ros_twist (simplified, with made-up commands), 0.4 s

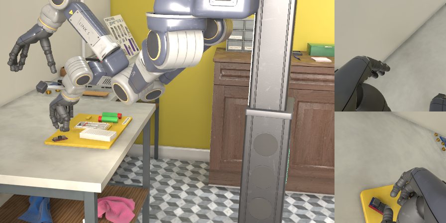R 521 -41 35, -1 0 -100, 81 -58 0, 11, tips 17 28 106, 17 66 108, 6 43 75, -10 40 66, -21 39 60. L 571 -4 238, 0 0 -100, -100 0 0, 96, tips 15 12 123, 21 -106 124, 4 -106 125, -13 -107 122, -28 -104 102. Base. Camera -172 1125 489, 27 -92 -28, -96 -29 2

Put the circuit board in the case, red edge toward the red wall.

right_twist: {linear: {x: 0.001, y: 0.002, z: -0.034}, angular: {x: 0.00, y: 0.00, z: 0.00}}
right_gripper: {position: 0.008}
right_thumb: {thumb_x: 0.003, thumb_y: 0.009, thumb_z: 0.000}
right_index: {index_x: 0.003, index_y: -0.013, index_z: -0.003}
right_middle: {middle_x: 0.000, middle_y: 0.000, middle_z: 0.000}
right_ring: {ring_x: 0.000, ring_y: 0.000, ring_z: 0.000}
right_little: {little_x: 0.000, little_y: 0.000, little_z: 0.000}
left_twist: {linear: {x: 0.000, y: 0.000, z: 0.000}, angular: {x: 0.00, y: 0.00, z: 0.00}}
left_gripper: {position: 0.096}
left_thumb: {thumb_x: 0.000, thumb_y: 0.000, thumb_z: 0.000}
left_index: {index_x: 0.000, index_y: 0.000, index_z: 0.000}
left_middle: {middle_x: 0.000, middle_y: 0.000, middle_z: 0.000}
left_ring: {ring_x: 0.000, ring_y: 0.000, ring_z: 0.000}
left_little: {little_x: 0.000, little_y: 0.000, little_z: 0.000}
cmd_vel: {linear: {x: 0.000, y: 0.000}, angular: {z: 0.000}}
